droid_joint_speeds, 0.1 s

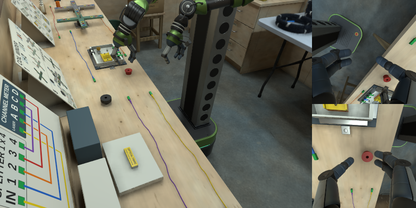R joints -48 9 75 -28 -57 -131, 430 104 68, -5 -2 -100, -99 -14 5, 48, tips 0 -33 145, 12 32 147, -12 32 146. L joints -19 -44 120 -35 -49 -120, 225 221 92, -1 -1 -100, 92 40 -1, 52, tips 0 35 132, 12 -34 133, -12 -34 133. Torso joints 812. Base. Camera 710 1116 657, -32 -70 -64, -92 39 4

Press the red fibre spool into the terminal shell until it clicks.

[-0.03, 0.02, -0.11, 0.05, 0.17, -0.13, 0.62, 0.000, 0.000, 0.000, 0.000, 0.000, 0.000, 0.000, 0.000, 0.000, 0.01, -0.01, 0.00, -0.02, -0.01, 0.05, 0.59, 0.000, 0.000, 0.000, 0.000, 0.000, 0.000, 0.000, 0.000, 0.000, 0.000, 0.000, 0.000, 0.00]
